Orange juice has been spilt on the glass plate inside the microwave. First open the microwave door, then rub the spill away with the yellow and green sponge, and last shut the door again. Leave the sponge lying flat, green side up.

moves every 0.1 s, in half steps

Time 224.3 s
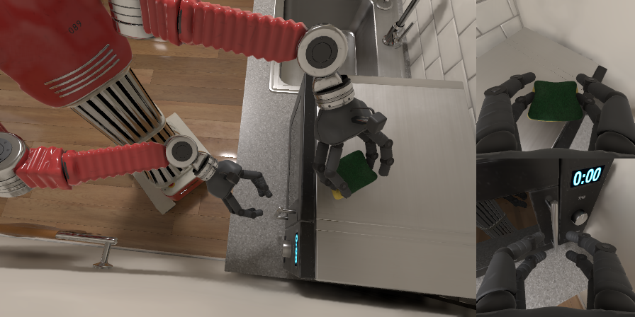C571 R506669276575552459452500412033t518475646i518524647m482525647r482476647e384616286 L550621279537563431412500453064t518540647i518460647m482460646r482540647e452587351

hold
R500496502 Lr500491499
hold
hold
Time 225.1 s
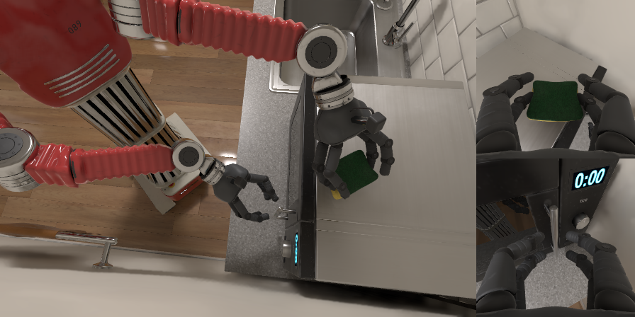C571 R511670273575552459452500412033t518475646i518524647m482525647r482476647e387618289 L550621279537563431412500453070t518543647i518457647m482457647r482542646e452587351

R546506477 Lm500503500r500497500
R540506478
R534504480 L496496502r500496500
R521500490
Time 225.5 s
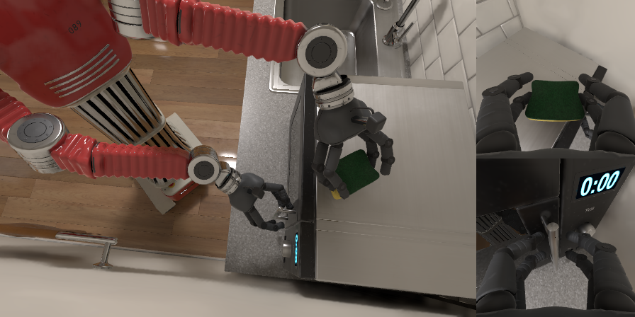C571 R520672269575552459452500412032t518477646i518524647m482525647r482476647e395624300 L550621279537563431412500453071t518544647i518456647m482456647r482544646e452587351

hold
Rt500497501 Lr500495500
Rt501499501i500498500m500498500r500502500
Rt501502501i500495500m500495500r500505500 Lr500495500
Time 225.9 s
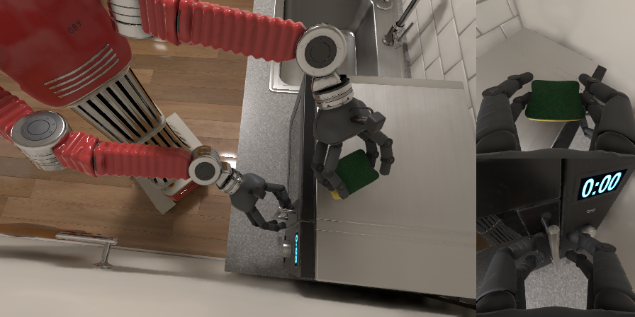C571 R520672269575552460453500412029t518478646i518524647m482524647r482476647e396624301 L549621279537563431412500453071t518544647i518456647m482455647r482544646e452587351

Rt501503501i500495500m500495500r500505500
Rt500503501i500495500m500495500r500505500 L500498502
Rt500503501i500495500m500495500r500505500
Rt500503501i500495500m500495500r500505500 Lm500506499
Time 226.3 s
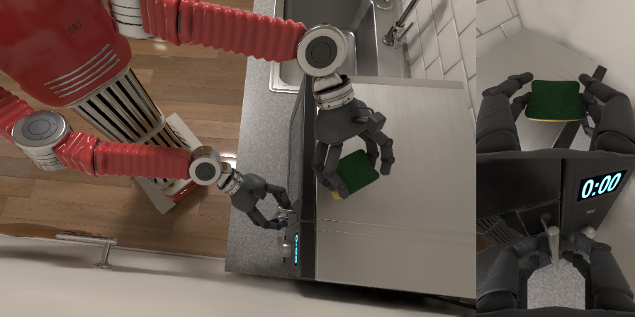C571 R520672268575552459452500412018t518484646i518517647m482518647r482483647e396624302 L550621279537563431412500453071t518544647i518456647m482455647r482544646e452587351

Rt500504500i500495500m500495500r500505500
Rt500505500i500495500m500495500r500505500
Rt500505500i500495500m500495500r500505500 Lm500506500
Rt500505500i500495500m500495500r500505500
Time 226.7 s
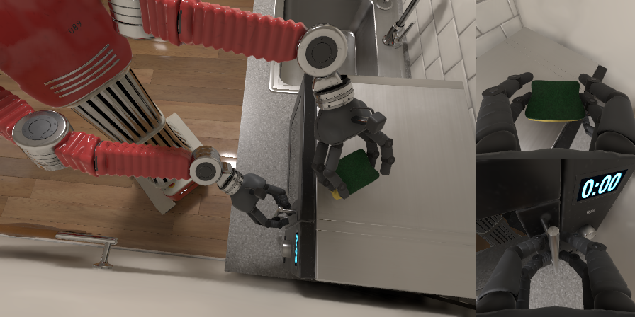C571 R520672268575552459452500412006t518490647i518512647m482512647r482488647e396624302 L550621279537563431412500453071t518544647i518456647m482456646r482544646e452587351

Rt500505500i500495500m500495500r500501500
Rt500505500i500495500m500495500
R494498503t500502500m500498499r500503499
R479498508t500507496i500488494m500486493r500516493
